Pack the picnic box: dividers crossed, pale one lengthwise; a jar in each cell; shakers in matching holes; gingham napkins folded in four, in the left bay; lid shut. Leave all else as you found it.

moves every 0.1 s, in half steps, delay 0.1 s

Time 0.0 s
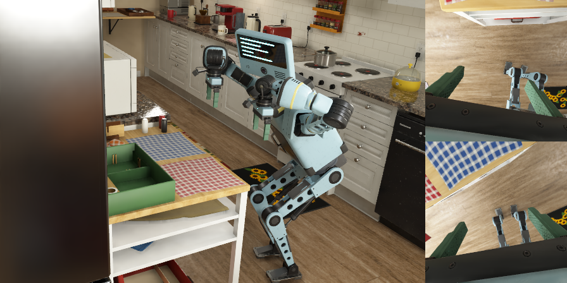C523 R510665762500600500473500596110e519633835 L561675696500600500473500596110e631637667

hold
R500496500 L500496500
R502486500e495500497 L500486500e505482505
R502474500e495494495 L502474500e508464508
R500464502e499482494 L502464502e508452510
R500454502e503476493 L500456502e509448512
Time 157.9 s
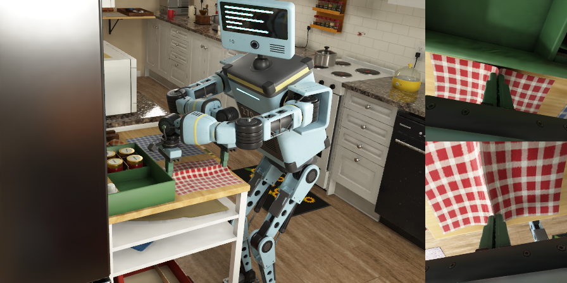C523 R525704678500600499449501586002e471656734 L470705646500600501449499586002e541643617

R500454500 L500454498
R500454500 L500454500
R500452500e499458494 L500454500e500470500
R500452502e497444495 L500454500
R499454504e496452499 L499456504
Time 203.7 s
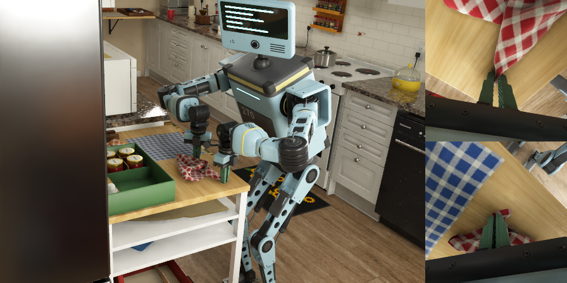C523 R496711699500600502599500487002e458661766 L525712651500600500555500583009e578651596

L500506502
hold
R500506500500500500497 L500504502502500500497
L500504502502500500505
hold
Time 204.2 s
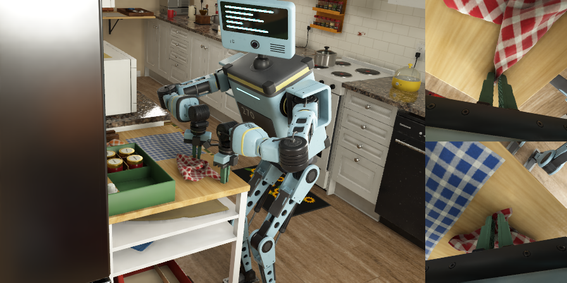C523 R496711699500600501599500487005e458661766 L525712651500600500555500583004e578651596

R500504500500500500505
R500504500500500500495 L500504500500502500495
hold
hold
R500506502
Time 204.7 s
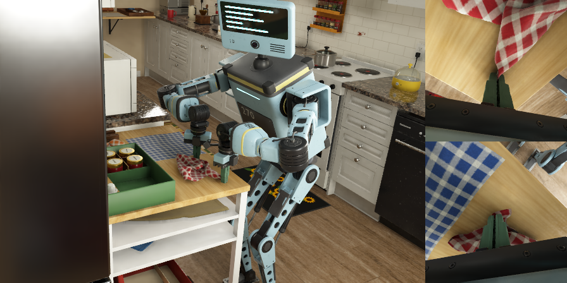C523 R496711699500600501599500486002e458661766 L525712652500600500556500583002e578651596

hold
hold
R500504500
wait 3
R500500500500496498500 L500500500
R498492500498494498500 L500492500502502502500
R498478500496492501500 L500478498503506503500
R498466500494490501500 L499466496503508503500
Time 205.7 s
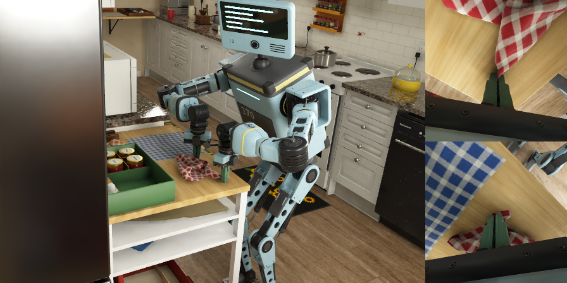C523 R496710699501600501599499489002e458661766 L525711652500600501556499583002e578651596

R496458499492486500500 L497458495503510505500
R495456497492480500500 L494456493504514507500
R495460497492476502500 L496460493504516507500
R495462497492472502500 L496462493504518507500
R495460497490470502500 L494460493502520508500
